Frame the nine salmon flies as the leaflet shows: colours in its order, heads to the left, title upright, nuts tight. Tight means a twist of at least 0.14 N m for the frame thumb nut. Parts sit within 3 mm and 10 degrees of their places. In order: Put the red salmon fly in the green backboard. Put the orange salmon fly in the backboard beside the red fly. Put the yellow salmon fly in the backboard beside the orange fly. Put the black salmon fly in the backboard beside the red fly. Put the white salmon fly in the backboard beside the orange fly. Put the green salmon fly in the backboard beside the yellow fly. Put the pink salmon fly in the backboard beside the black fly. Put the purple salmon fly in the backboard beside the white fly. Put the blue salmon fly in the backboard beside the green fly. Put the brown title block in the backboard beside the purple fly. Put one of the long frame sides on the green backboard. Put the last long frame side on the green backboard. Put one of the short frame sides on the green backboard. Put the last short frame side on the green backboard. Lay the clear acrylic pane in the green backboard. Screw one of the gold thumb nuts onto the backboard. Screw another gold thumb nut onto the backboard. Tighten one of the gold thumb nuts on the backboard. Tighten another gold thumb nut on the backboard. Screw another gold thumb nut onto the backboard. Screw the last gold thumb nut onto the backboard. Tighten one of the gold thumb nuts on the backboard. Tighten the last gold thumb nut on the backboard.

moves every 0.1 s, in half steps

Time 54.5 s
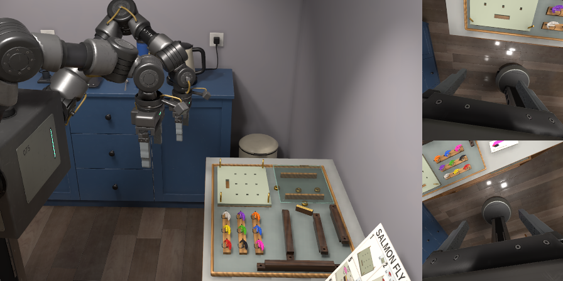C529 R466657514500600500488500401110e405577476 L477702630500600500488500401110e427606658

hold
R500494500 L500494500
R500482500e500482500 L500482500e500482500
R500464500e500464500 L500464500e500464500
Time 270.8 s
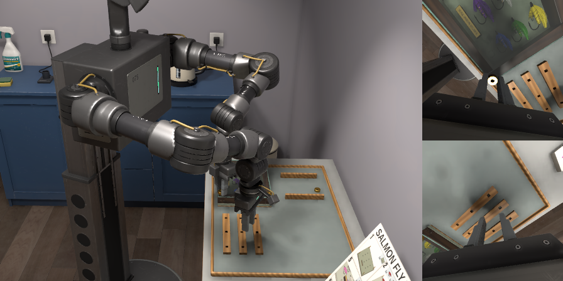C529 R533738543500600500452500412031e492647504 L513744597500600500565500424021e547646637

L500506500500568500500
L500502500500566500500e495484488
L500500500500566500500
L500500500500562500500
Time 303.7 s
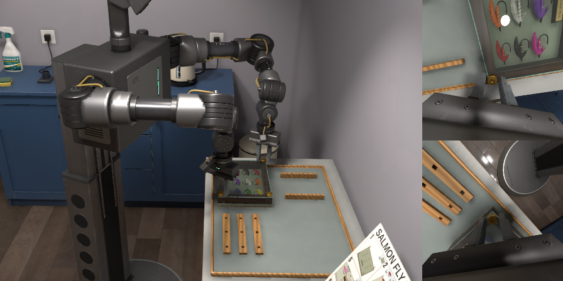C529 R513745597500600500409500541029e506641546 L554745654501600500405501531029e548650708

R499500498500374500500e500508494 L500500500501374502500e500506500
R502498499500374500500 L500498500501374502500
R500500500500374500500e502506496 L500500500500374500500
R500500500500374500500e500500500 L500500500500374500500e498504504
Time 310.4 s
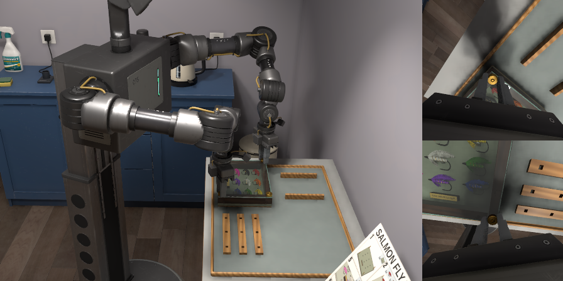C529 R513745596500600500538500407021e505653541 L554745654500600500548500412021e550642704

R500498500500502500509
hold
R499500498 L502498499
R499498498 L502496499
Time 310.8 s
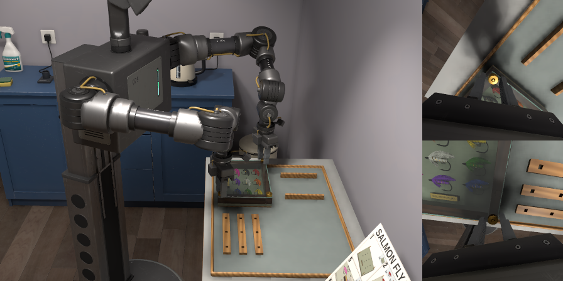C529 R513745596500600500537500407030e505653541 L554745654500600500547500412031e550642704

R499490498e501486502 L502488499
R500474500e503474503 L498474501
R500450494e504438499 L500450506
R500430487500500500530 L499428514500500500529
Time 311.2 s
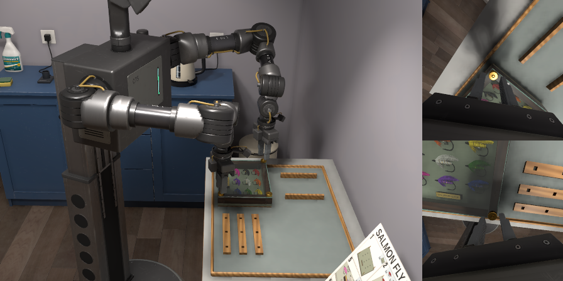C529 R513740596500600500537500407030e505648541 L554740654500600500547500412031e549639706

R500414472e495402475 L500412528
R497410459e487398466 L499410543
R498420447e481410453 L498420551
R499434443 L499436558
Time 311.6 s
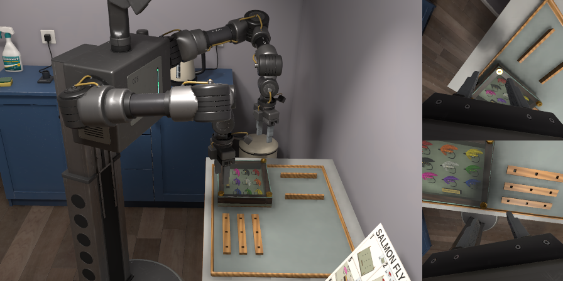C529 R512722587501600500537500407060e503629534 L554722663500600499547499412060e544629715

R501462442 L499460558
R502482446 L500482552
R501496460 L499496540
R499498474 L501500526
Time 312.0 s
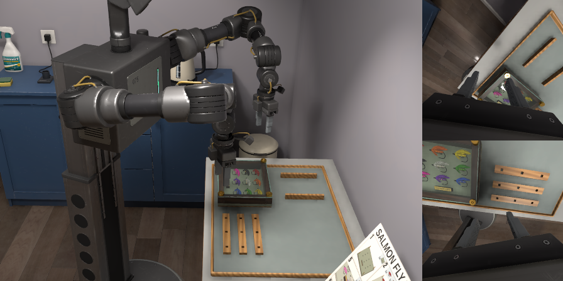C529 R513718578500600500537500407060e500625524 L554718672500600499547500412060e538627726

R500500487
hold
L500500500
hold
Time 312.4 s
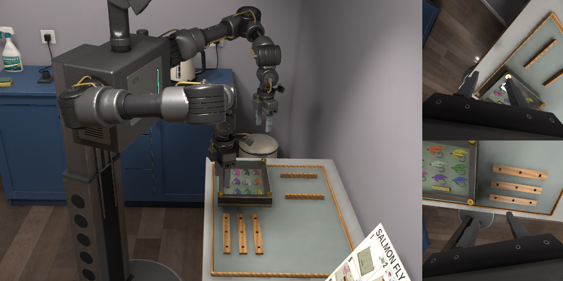C529 R513718577500600500537500407060e499625523 L554718673500600500547500412060e537628727

hold
hold
hold
hold
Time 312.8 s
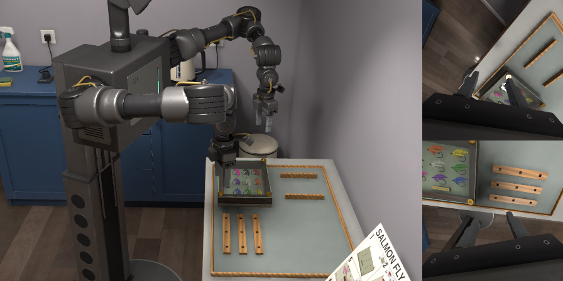C529 R513718577500600500537500407060e499625523 L554718673500600500547500412060e537628727

hold
hold
hold
hold
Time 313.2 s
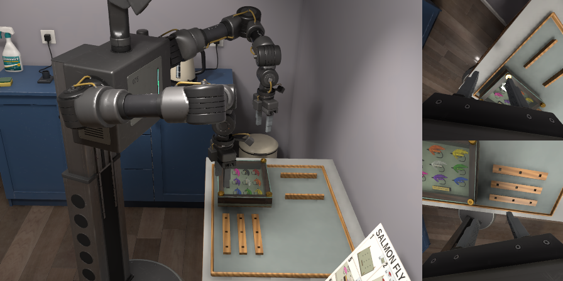C529 R513718577500600500537500407060e499625523 L554718673500600500547500412060e537628727

done
